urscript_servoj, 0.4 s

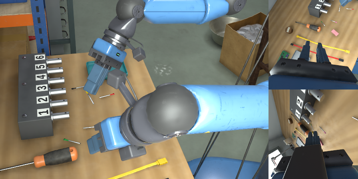R joints -6 -1 102 17 -63 60, 559 -109 100, 58 32 -75, -61 -43 -66, 4. L joints 7 19 90 37 -92 95, 614 151 174, 31 -56 -77, -95 -18 -26, 24. Torso joints 740. Camera 759 638 710, -31 -72 -62, -93 37 4
servoj([-0.1025, -0.0139, 1.7835, 0.2927, -1.0994, 1.0457]) # right
rq_move(243) # right
servoj([0.1295, 0.3396, 1.5708, 0.6395, -1.5999, 1.6596]) # left
rq_move(189) # left
set_torso([0.740])

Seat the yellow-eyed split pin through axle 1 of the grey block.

servoj([-0.2557, -0.0400, 1.7058, -0.0967, -0.7038, 0.7821]) # right
rq_move(255) # right
servoj([0.1294, 0.3397, 1.5700, 0.6393, -1.5988, 1.6592]) # left
